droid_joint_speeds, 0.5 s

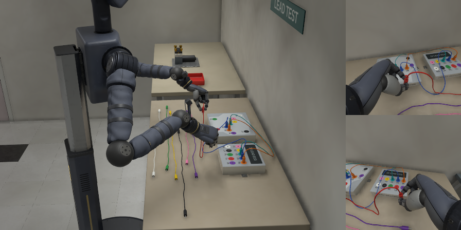R joints -24 43 -3 131 15 -53 76, 416 -263 163, 27 45 -85, 87 -49 2, 1, tips 13 35 124, 16 59 126, 6 44 66, -10 42 60, -21 41 54. L joints 33 39 -54 105 40 -47 57, 526 62 163, -6 -52 -85, -99 13 -2, 2, tips 14 -34 125, 16 -58 126, 7 -44 67, -10 -42 59, -22 -41 54. Torso joints 830. Base. Camera -218 -1632 1008, 29 85 -43, 94 -34 -2

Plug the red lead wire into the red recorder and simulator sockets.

[0.13, -0.16, -0.11, -0.03, -0.03, 0.05, 0.03, 1.00, -0.001, 0.001, 0.000, -0.001, 0.003, 0.001, 0.000, 0.000, -0.002, -0.001, 0.000, -0.002, 0.000, 0.001, -0.003, -0.03, -0.01, 0.03, -0.03, 0.16, 0.12, 0.00, 1.00, -0.002, 0.001, 0.001, 0.000, -0.002, 0.000, 0.001, 0.000, 0.002, 0.000, 0.001, 0.002, 0.000, 0.000, 0.000, 0.001, 0.000, 0.000, 0.000]
